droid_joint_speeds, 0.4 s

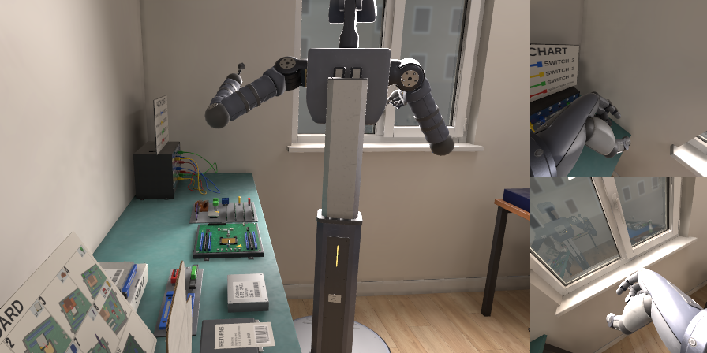R joints 14 31 4 134 43 -78 71, 511 -201 437, 34 74 -58, 91 -42 0, 26, tips 15 19 124, 15 75 125, 7 44 74, -10 40 66, -21 39 60. L joints -47 45 63 134 50 -55 90, 399 502 437, 74 -35 -57, -42 -91 0, 24, tips 15 -20 124, 15 -74 125, 6 -43 74, -10 -40 66, -22 -39 59. Torso joints 925. Base. Camera -1567 37 577, 96 16 -25, 17 -99 1

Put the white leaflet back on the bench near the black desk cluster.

[0.00, 0.00, 0.00, 0.00, 0.00, 0.00, 0.00, 0.73, 0.000, 0.000, 0.000, 0.000, 0.000, 0.000, 0.000, 0.000, 0.000, 0.000, 0.000, 0.000, 0.000, 0.000, 0.000, 0.00, 0.00, 0.01, 0.00, 0.01, 0.00, -0.01, 0.75, 0.000, 0.000, 0.000, 0.000, 0.000, 0.000, 0.000, 0.000, 0.000, 0.000, 0.000, 0.000, 0.000, 0.000, 0.000, 0.000, -0.247, -0.009, 0.190]
